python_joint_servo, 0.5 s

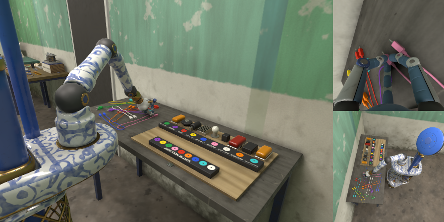R joints -35 58 -6 91 -109 16 -44, 658 261 15, 66 2 -75, -75 -3 -66, 7, tips 0 -11 146, 11 3 145, -12 3 145. Torso joints 576. Base. Camera -210 -762 558, 65 66 -37, 71 -70 1
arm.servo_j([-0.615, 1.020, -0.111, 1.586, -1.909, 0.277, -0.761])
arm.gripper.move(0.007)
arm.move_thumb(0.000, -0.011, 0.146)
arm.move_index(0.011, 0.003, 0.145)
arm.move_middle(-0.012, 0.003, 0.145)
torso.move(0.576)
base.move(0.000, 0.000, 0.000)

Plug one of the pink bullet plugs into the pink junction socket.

arm.servo_j([-0.672, 1.024, -0.157, 1.554, -1.730, 0.250, -0.895])
arm.gripper.move(0.000)
arm.move_thumb(0.000, 0.000, 0.140)
arm.move_index(-0.004, -0.002, 0.137)
arm.move_middle(0.002, -0.002, 0.138)
